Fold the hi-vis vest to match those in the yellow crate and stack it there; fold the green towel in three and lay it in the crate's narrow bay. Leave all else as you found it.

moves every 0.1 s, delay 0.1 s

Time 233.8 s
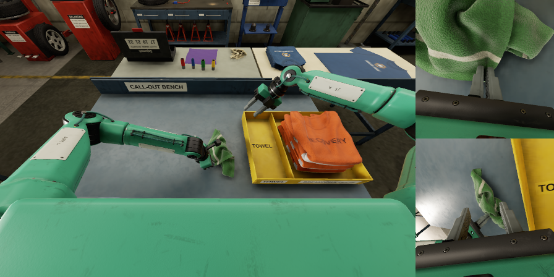C557 R553623368449586501585550482050e641563298 L509673324540591509522500402005e400593319 E500556

hold
hold
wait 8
L498495499500501500500
L497491498499503501500
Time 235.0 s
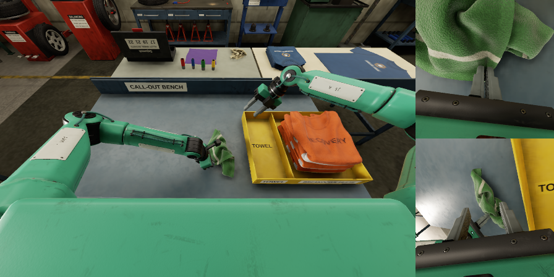C557 R553623368449586501585550482050e641563298 L509673324540591509522500402004e400593319 E500556

L495484498499505501500
L493478498500507500500
L491474498500508500500
L490472498500509501500
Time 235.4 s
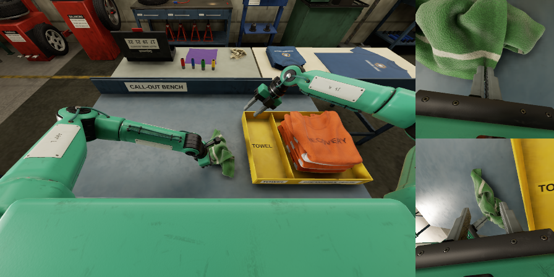C557 R553623367449586501585550482050e641563297 L507667323540591506516500401004e397587320 E500556

L489472498500510501500
L487472499499511501500e490469503
L485473499499511502500e490469502
L484473499500511502500
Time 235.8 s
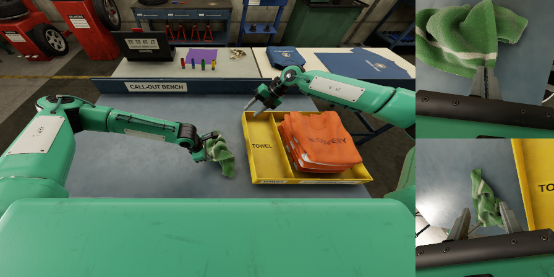C557 R553623367449586501585550482050e641563298 L503656323539592500502500400004e393576321 E500556

L484473498500511502500
L483473499500511502500
L483474499500511502500
L482474500500511502500
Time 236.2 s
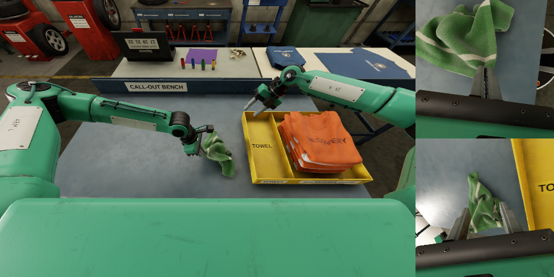C557 R553623367449586501585550482050e641563298 L496645323536593495486500401004e388566320 E500556

L482474499500511501500
L482474499500511501500
L483474499500512502500
L483474500500512502500
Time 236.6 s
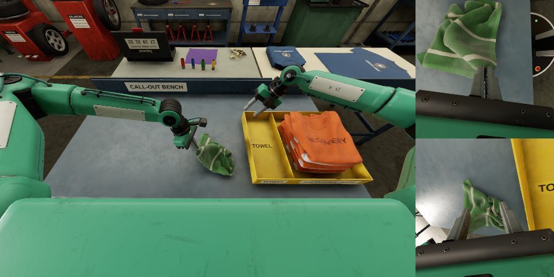C557 R553623367449586501585550482050e641563298 L489634323533594490470500404004e382558316 E500556

L483474501500512502500e491485493
L483475503500512502500e493484494
L485477503500512501500e493487494
L486479503500511501500
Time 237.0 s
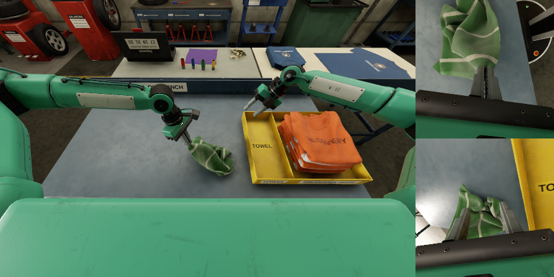C557 R553623367449586501585550482050e641563298 L482624324528595485454499411004e378552313 E500556

L489483502500508501500
L492488501501506501500
L496494500
hold
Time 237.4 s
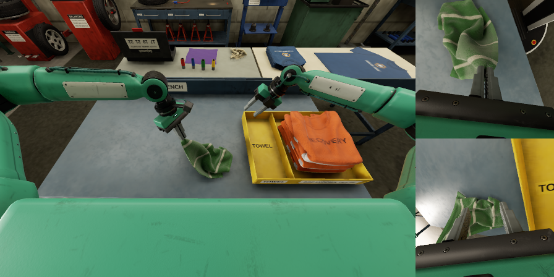C557 R553623367449586501585550482050e641563298 L477616325525595482444499417004e375548311 E500556

hold
hold
L499499499500501500500
hold
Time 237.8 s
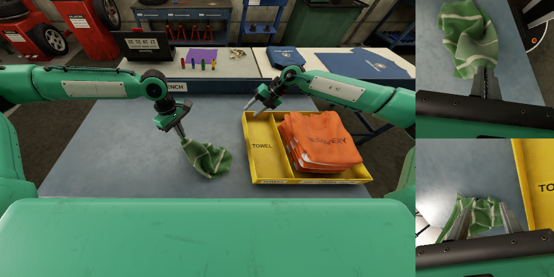C557 R553623367449586501585550482050e641563298 L477616326525595482443500418004e375548311 E500556

hold
hold
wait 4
R500501493501500499487
R500504486502500498500
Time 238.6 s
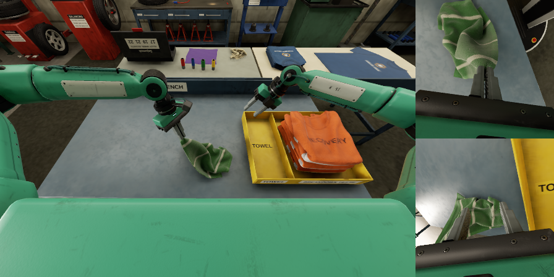C557 R553623367449586501585550482050e641563298 L477616326525595482442499418004e375548311 E500556

R499507478504500496500
R497509473505499495500
R496511469505499494500
R495512467505500493500
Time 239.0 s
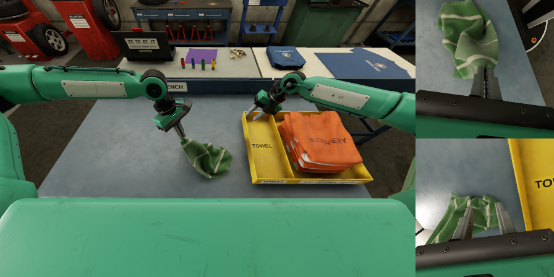C557 R552626360454589505587546485037e644563294 L477616326525595482442499418004e375548311 E500556

R494514466506500493500
R493514467506499493500e503499496
R492514467506499493500
R491513469506499493500
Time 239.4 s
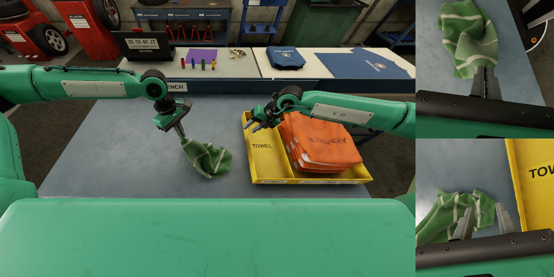C557 R550632346463592512592538489037e647563290 L477616326525595482442499418004e375548311 E500556

R491515470506499493500
R490515471506499493500
R490515472506500493500
R489516472506499493500
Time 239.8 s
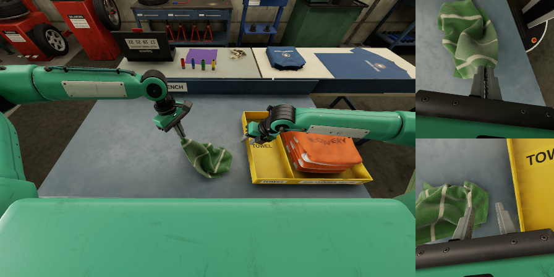C557 R546639334472594520595530493037e646565291 L477616326525595482442499418004e375548311 E500556

R487516472507498493500
R485516472508497493500
R482516472508497493500e476520523
R480516472509497492500
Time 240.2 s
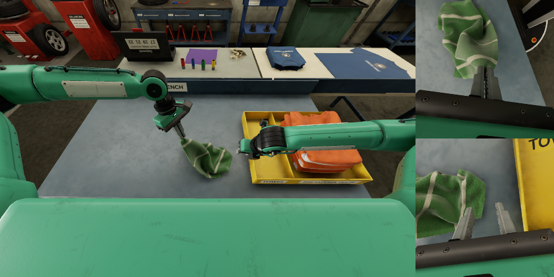C557 R541645323481594529598521498037e641572296 L477616326525595482442499418004e375548311 E500556

R477516474509497492500
R476516475508497493500
R475517478508497493500
R475518482509498493500
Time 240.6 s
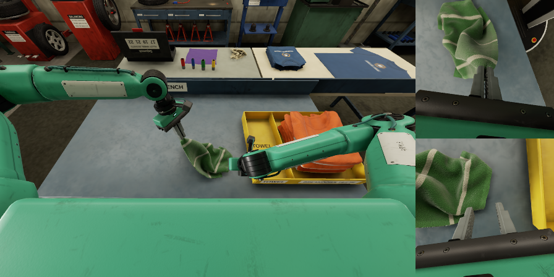C557 R532652312489591540599510504037e626584308 L477616326525595482442499418004e375548311 E500556

R475519486510498494500
R475520488510498496500e445512525
R477519492511499499500e427479541
R479518495511500500500e414464544
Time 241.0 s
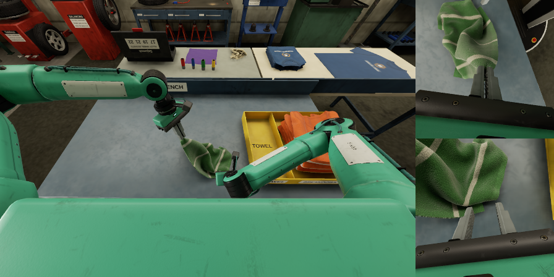C557 R521661306495585552600501508037e605596317 L477616326525595482442499418004e375548311 E500556

R485514498509500500500e428472528
R489510498506500500500e452486513
R495505498503500500500e476494505 L502499498500500500500
Re493497502
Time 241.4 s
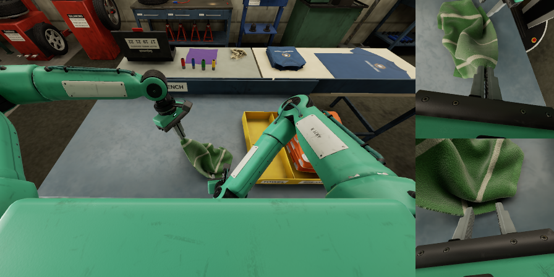C557 R515667305495577564600500509037e576586329 L477616326525595482442500418004e376548311 E500556

hold
hold
hold
R501500500
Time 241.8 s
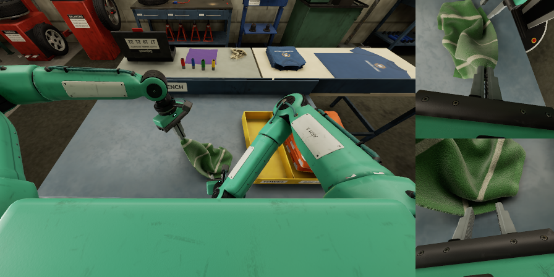C557 R514668305495577564600499509037e573585330 L477616326525595482443499418004e376548311 E500556

R501501501
R501503502500500501500
R501503503e500496501
R501504504e499494502
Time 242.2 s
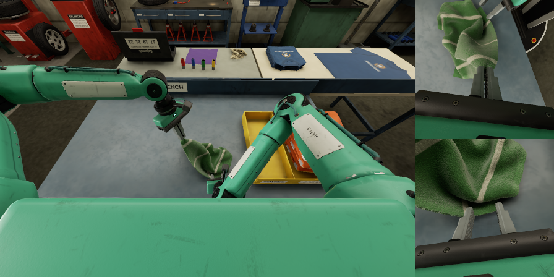C557 R514669306494577564600500509037e574585330 L477616326525595482443499418004e376548311 E500556

R501504505e499494502
R501505505e501496501
R501505504e499496501
R500504504e499496501
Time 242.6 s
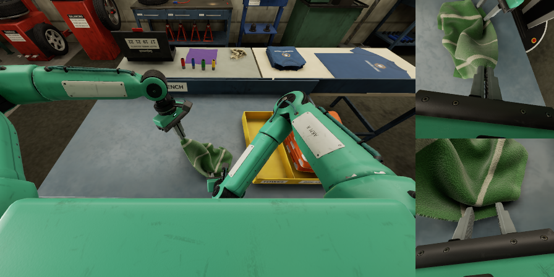C557 R514671308494577564600500509037e573583330 L477616326525595482443499418004e376548311 E500556

R500504503e499497501
R500504503e499498501
Re500498501
hold
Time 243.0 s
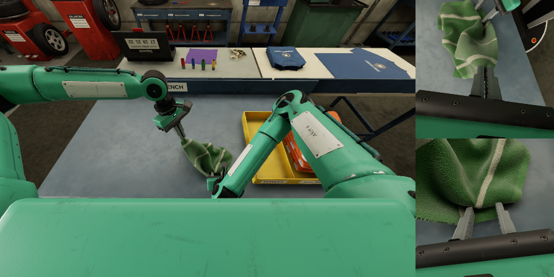C557 R514673310494577564600500509037e572583330 L477616326525595482443499418004e376548311 E500556

R501500499
hold
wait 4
R501501499
hold
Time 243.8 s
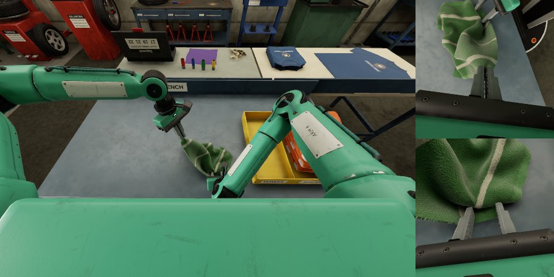C557 R514673310494577564600500509037e572583330 L477616326525595482443499418004e376548311 E500556

hold
hold
R500501500
hold
R501501499500500500494
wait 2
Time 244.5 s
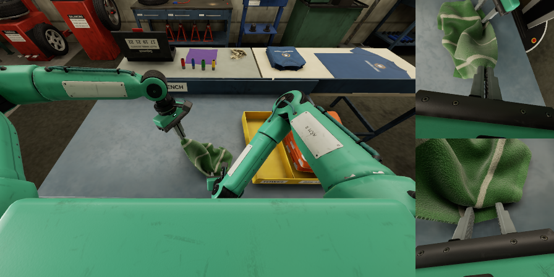C557 R514673310494576564600500509032e572583331 L477616326525595482443499418004e376548311 E500556

hold
R501501499499500500495
hold
hold
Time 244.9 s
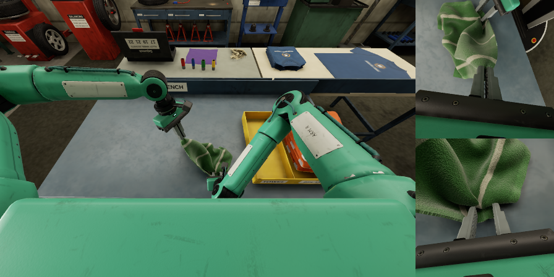C557 R514673310494577564600500509027e572583330 L477616326525595482443499418004e376548311 E500556

hold
R501501499500500500495
hold
hold
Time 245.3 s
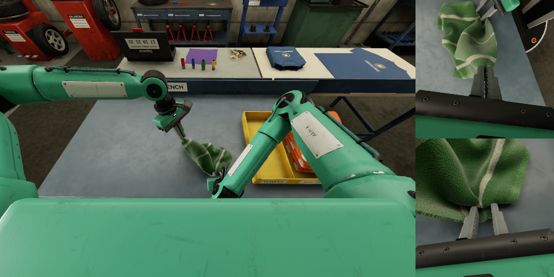C557 R514673310494577564600501509022e573583330 L477616326525595482443499418004e376548311 E500556

hold
R501501500500500500494
hold
hold
hold
